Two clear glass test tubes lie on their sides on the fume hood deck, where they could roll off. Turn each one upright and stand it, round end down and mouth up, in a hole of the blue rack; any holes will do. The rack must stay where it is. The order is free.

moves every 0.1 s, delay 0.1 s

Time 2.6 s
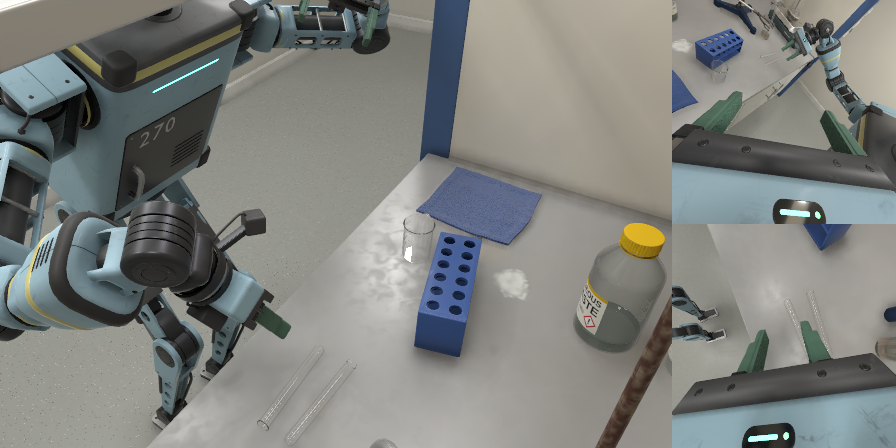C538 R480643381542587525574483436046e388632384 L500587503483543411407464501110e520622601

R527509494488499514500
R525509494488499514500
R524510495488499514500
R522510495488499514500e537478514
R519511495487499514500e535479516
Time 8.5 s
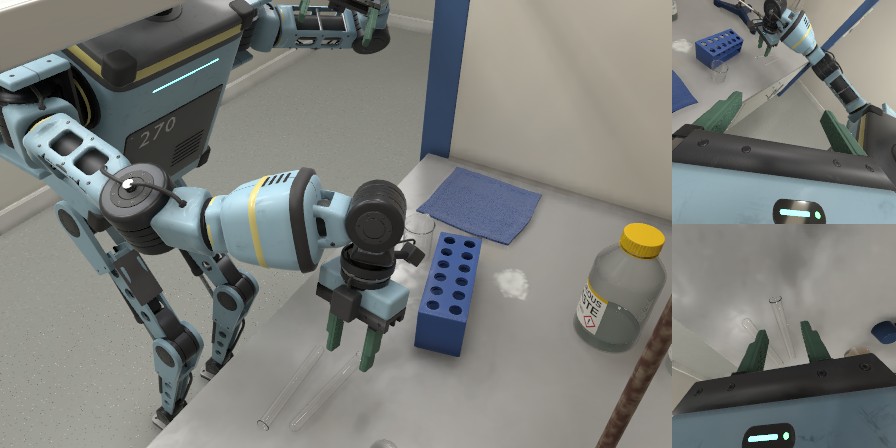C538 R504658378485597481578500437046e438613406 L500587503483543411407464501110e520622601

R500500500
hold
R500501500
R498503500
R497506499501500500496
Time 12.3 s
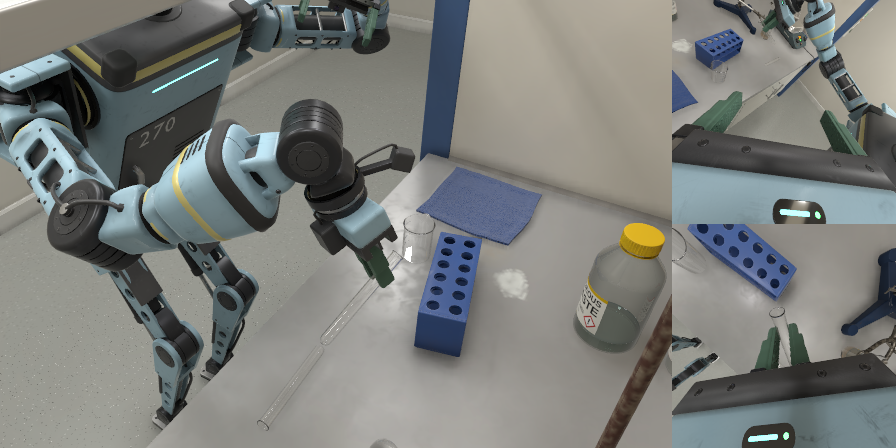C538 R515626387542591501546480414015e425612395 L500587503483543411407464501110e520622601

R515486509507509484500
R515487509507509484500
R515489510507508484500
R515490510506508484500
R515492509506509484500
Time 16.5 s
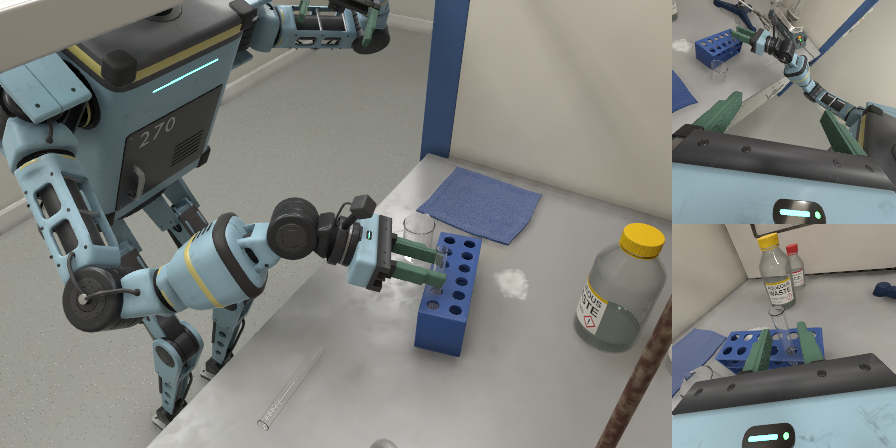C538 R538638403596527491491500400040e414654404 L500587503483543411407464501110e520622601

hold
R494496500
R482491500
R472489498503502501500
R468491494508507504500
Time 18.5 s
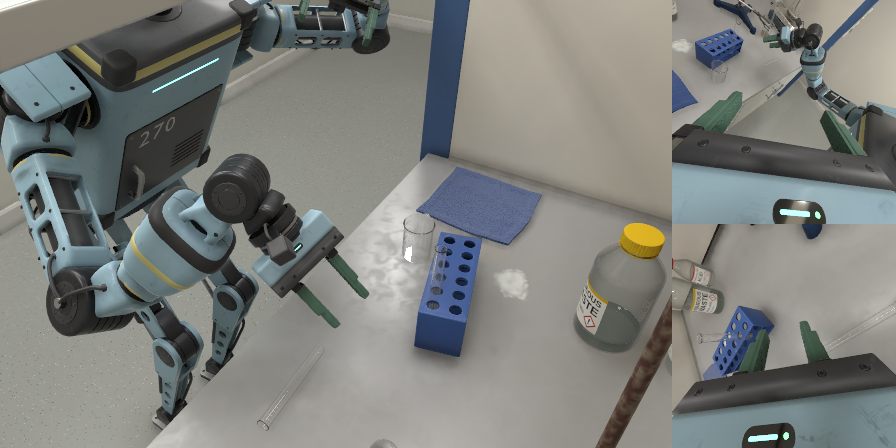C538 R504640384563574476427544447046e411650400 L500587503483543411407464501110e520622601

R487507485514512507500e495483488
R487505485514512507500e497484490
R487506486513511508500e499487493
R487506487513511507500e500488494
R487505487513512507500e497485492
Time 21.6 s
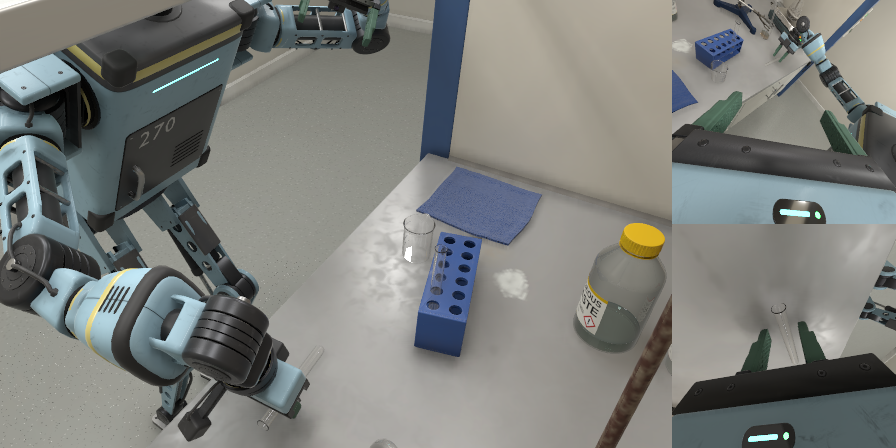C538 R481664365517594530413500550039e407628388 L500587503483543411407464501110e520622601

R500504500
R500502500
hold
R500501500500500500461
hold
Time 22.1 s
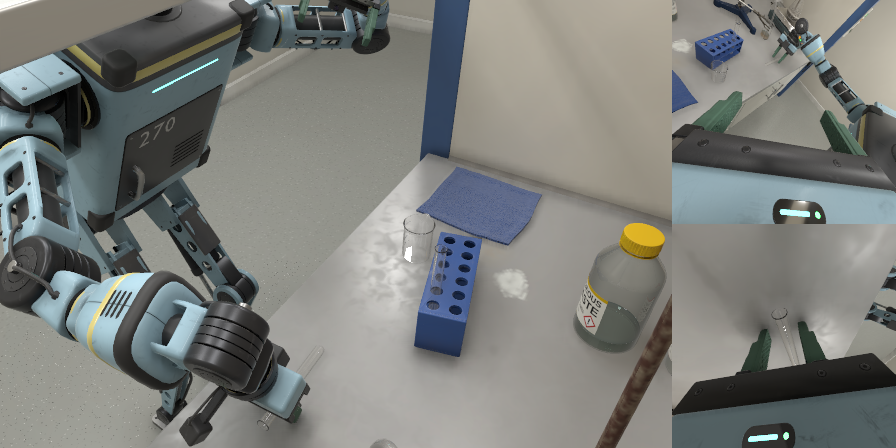C538 R481666365517594530413500550039e407629388 L500587503483543411407464501110e520622601

hold
hold
hold
hold
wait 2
R501488501
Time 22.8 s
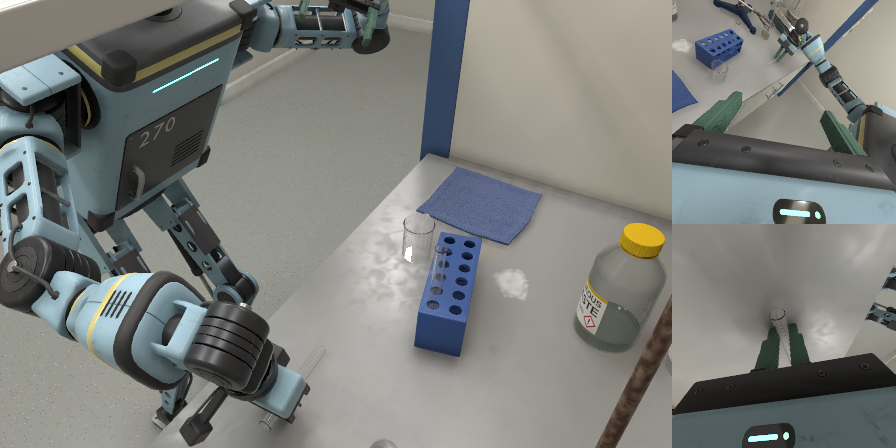C538 R481666365517594530413500550015e407629388 L500587503483543411407464501110e520622601

R502475502
R507461505495498501500
R512455509490496501500e509474498
R516457512486495502500e510471500
R516465513485494502500e511472501
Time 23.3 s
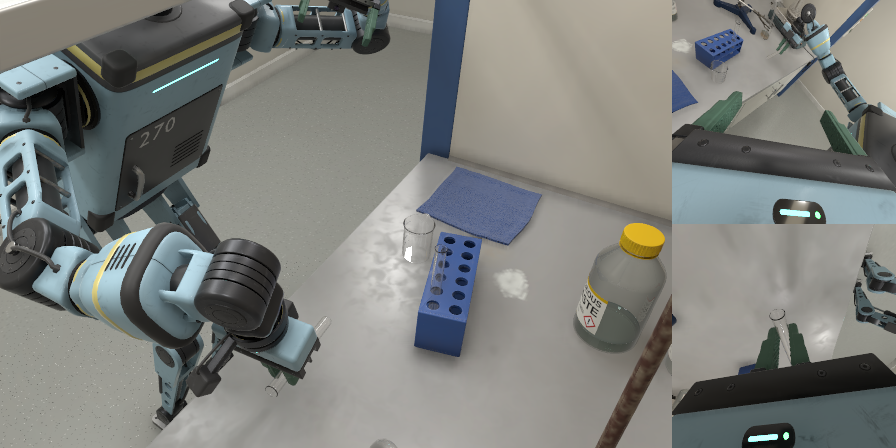C538 R485649368515597521411504546015e409621387 L500587503483543411407464501110e520622601

R518470515484494502500e513473503
R519472516483494502500e515473505
R521474518482493502500e518473508
R523476519482493503500e519473512
R524478520483493503500
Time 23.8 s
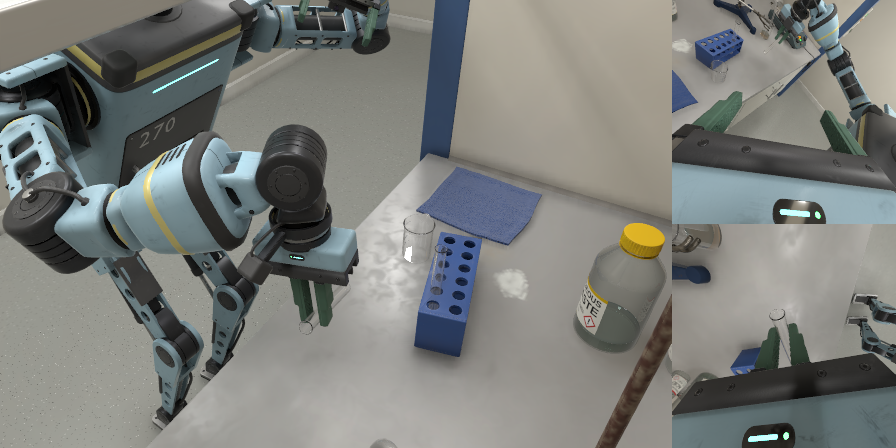C538 R495633377509599490406512533015e417606389 L500587503483543411407464501110e520622601

R524480521483494502500e523478517
R524482522483494502500e522477519
R524483523483493502500
R524485523483493502500
R524486523482494502500
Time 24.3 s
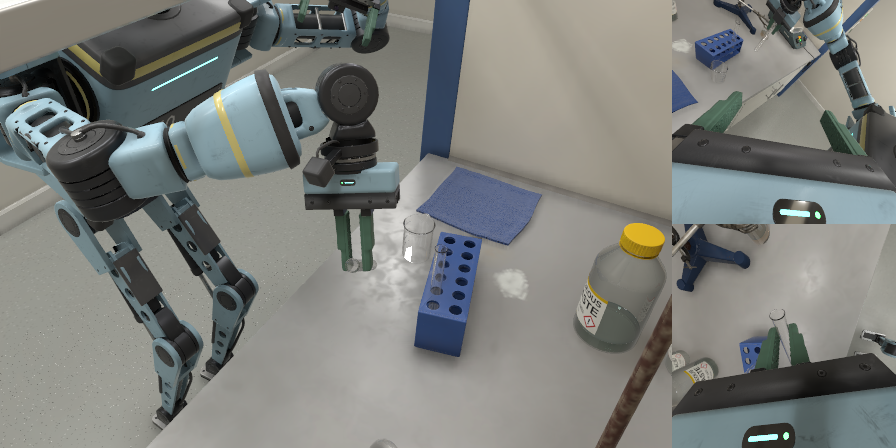C538 R508623389508591460402515516015e429594399 L500587503483543411407464501110e519622601

R524487523482494502500
R524489523483493502500
R523491522483493503500
R522492520483494503500
R522493520483494502500
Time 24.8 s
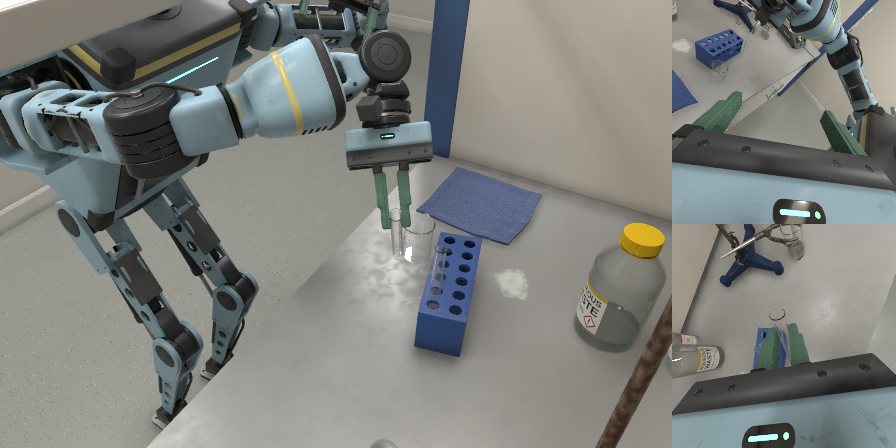C538 R521617401510574433401513499015e442589414 L500587503483543411407464501110e519622601

R521494519482493502500
R520495518482493502500
R520496517483493502500
R521498515483493502500
R521500515484494502500
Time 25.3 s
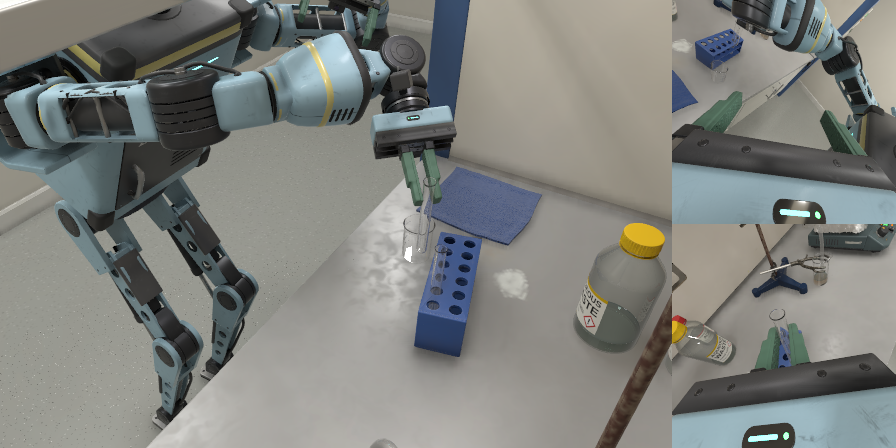C538 R533614410517549415401506484015e451588429 L500587503483543411407464501110e519622601

R521503513487495502500
R519504511492497501500
R511503506496498500500
R504501502
hold
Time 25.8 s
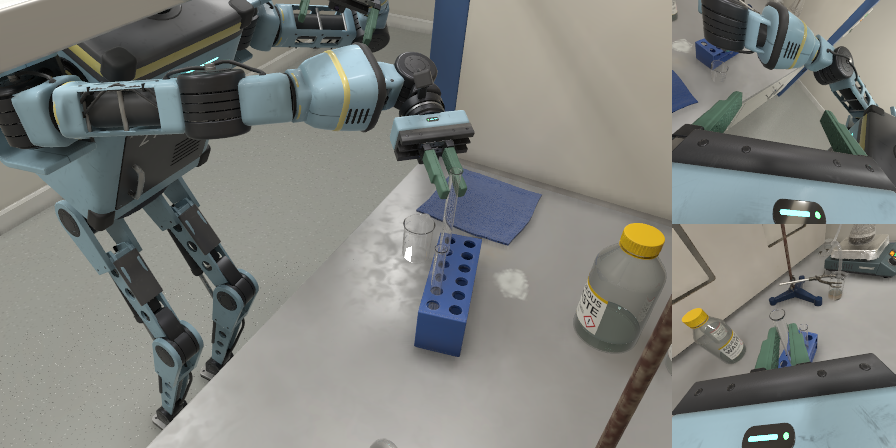C538 R541615416522534409403500477015e456593442 L500587503483543411407464501110e519622601

hold
R500502499500500501500
R501504498
R501507498
R501509499
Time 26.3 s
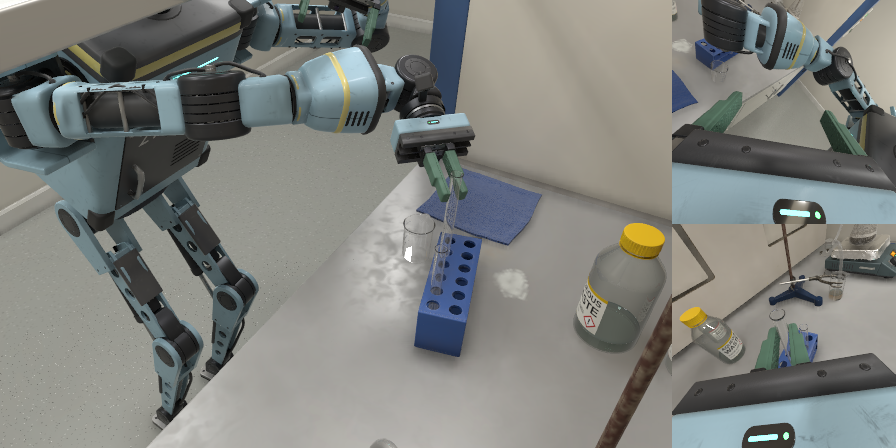C538 R542616415522534409403499477015e456594442 L500587503483543411407464501110e519622601

R500511500
R500512500
R500514500
R500516500
R500518500
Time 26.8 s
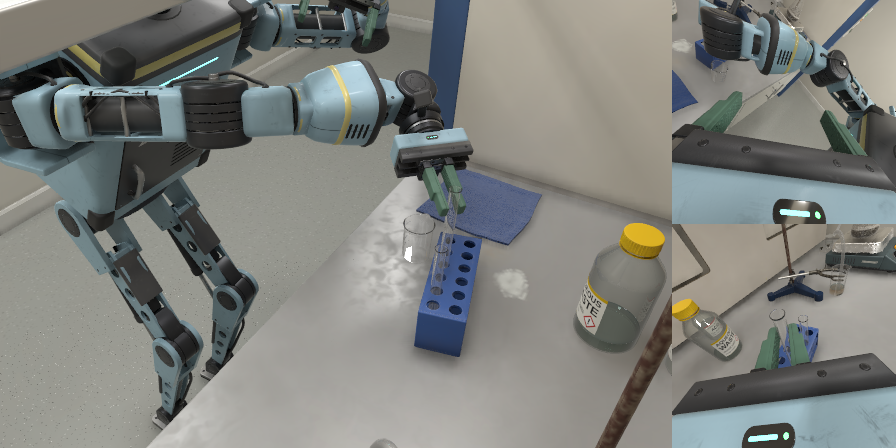C538 R542623415522534409403500477015e457597442 L500587503483543411407464501110e519622601

R500520500
R500520500
R499519500
R500516500
R500515500
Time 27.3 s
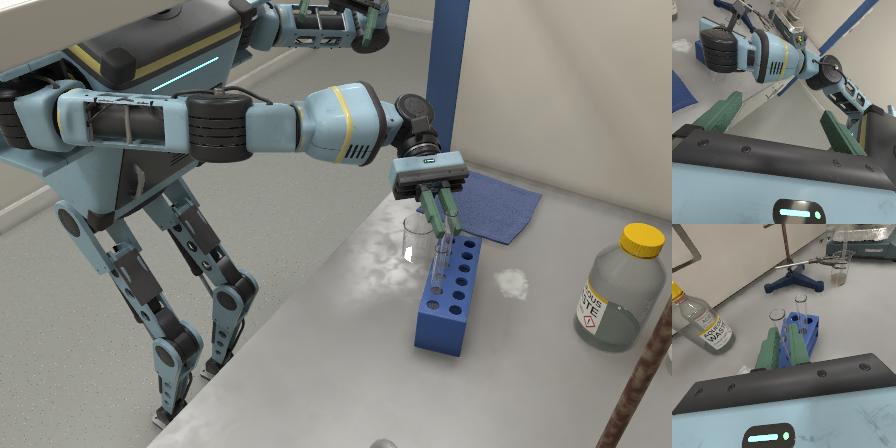C538 R542633415522534409403500477015e457602442 L500587503483543411407464501110e519622601

R500511501
R500507500
hold
R500501500500501500500
hold
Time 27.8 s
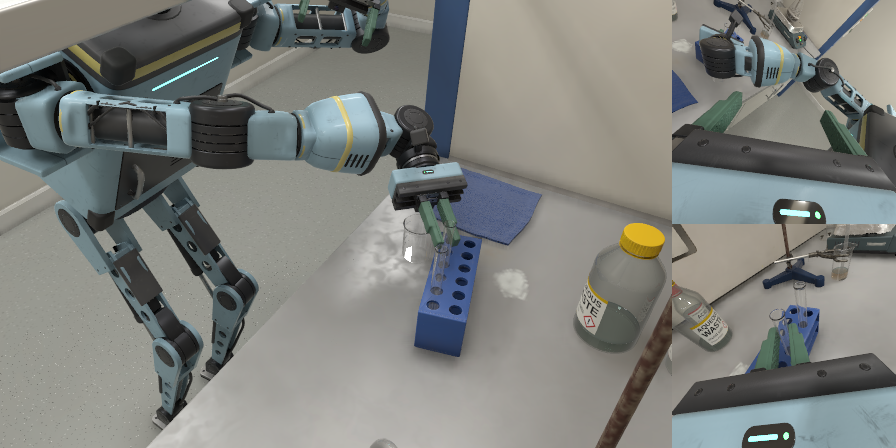C538 R542638415522534409403500477015e457605442 L500587503483543411407464501110e519622601

hold
R500501500500500500525
hold
hold
hold
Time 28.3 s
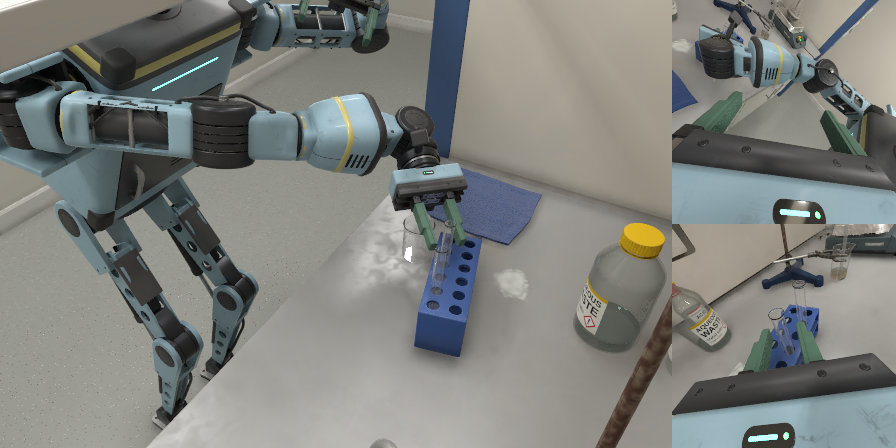C538 R542638415521534408403499477040e458606443 L500587503483543411407464501110e519622601

hold
Re499504496
Re499510495
Re498512496
R500498499500500500500e498510497
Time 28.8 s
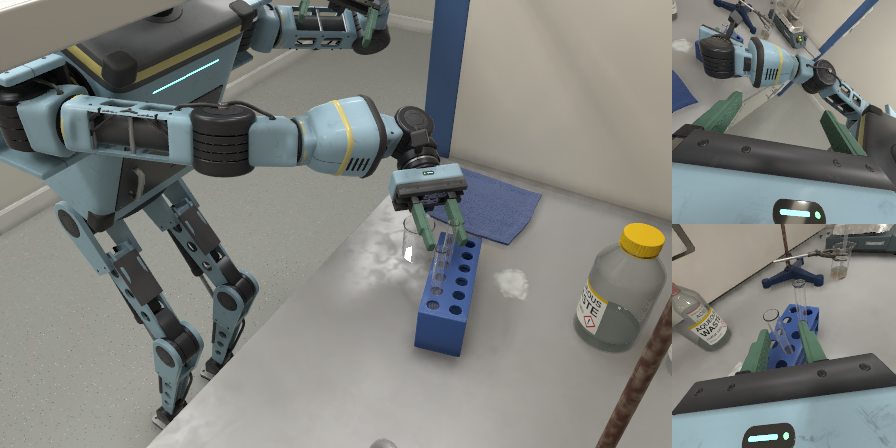C538 R542638415521534408403500477040e458608442 L500587503483543411407464501110e520623601

Re499512498
Re499513499
R498496505
R496490513
R495479520e501484503
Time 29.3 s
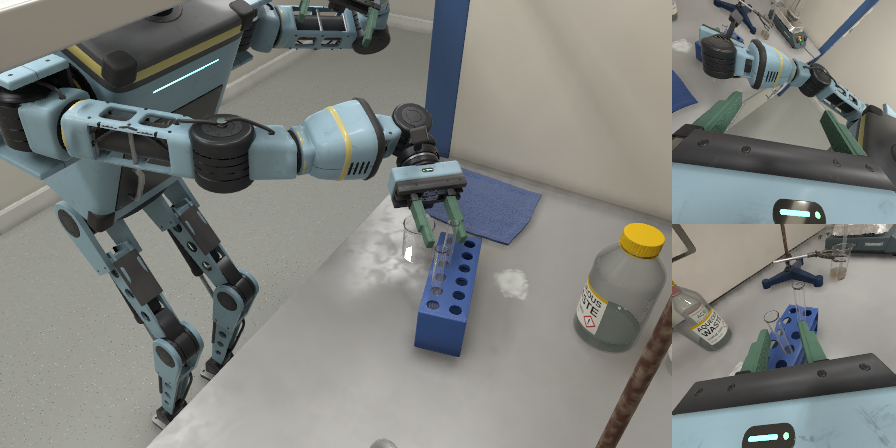C538 R541636416521534409403499477040e457613441 L500587503483543411407464501110e520622601

R495470524e502479506
R496462521e502478507
R497459515
R498461508
R499470503
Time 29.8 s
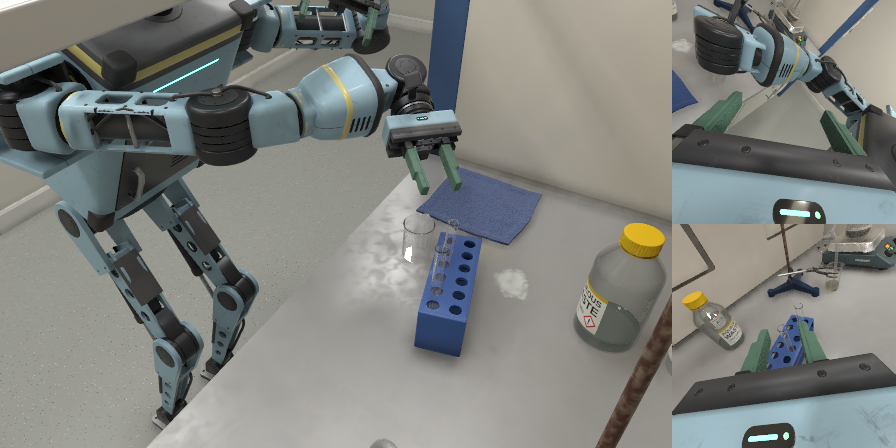C538 R539618427521534409403499477040e458603444 L500587503483543411407464501110e520622601

R499482501
hold
hold
hold
hold
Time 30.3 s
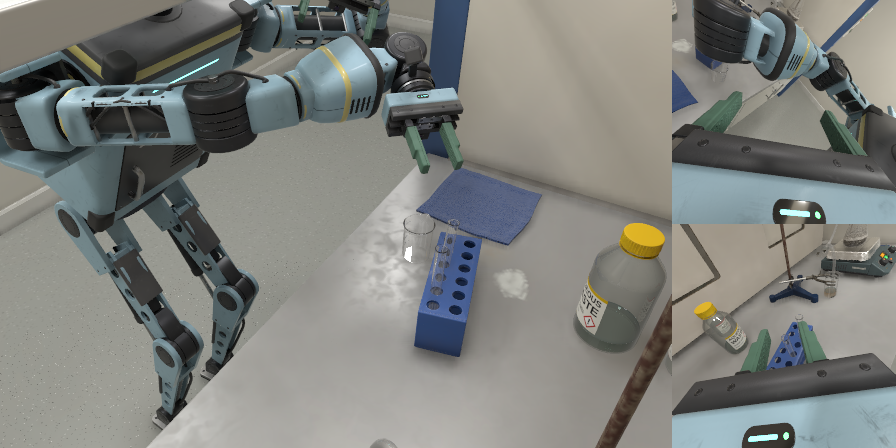C538 R539611427521534408403499477040e458598445 L500587503483543411407464501110e520622601

hold
hold
hold
hold
hold
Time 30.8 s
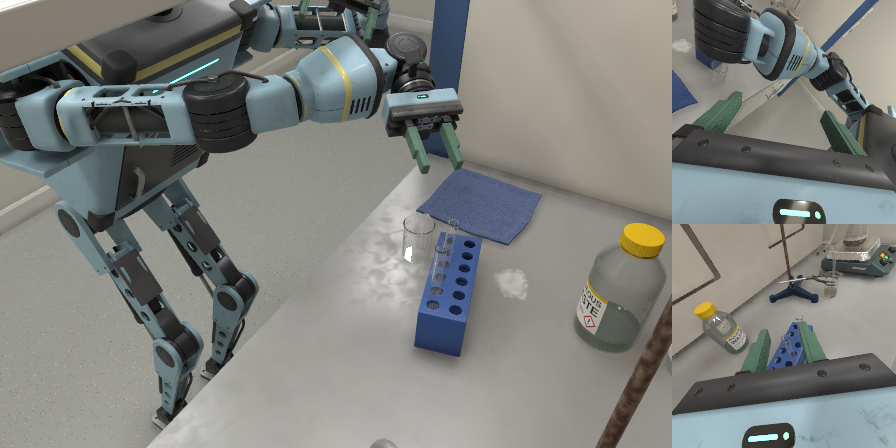C538 R539611427521534408403499477040e458598445 L500587503483543411407464501110e520622601

done
